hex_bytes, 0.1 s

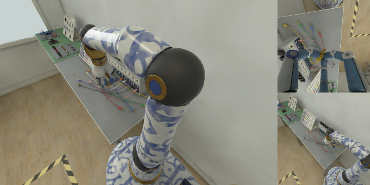R -162 405 424, -2 99 13, -100 -1 -9, 7, tips 0 -19 132, 6 4 133, -7 5 133. Base. Head -42 48. Camera 1595, 0 74 67, 100 0 0

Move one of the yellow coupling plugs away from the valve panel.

800875823800800800FFF800800800800800800800800800800800800800800
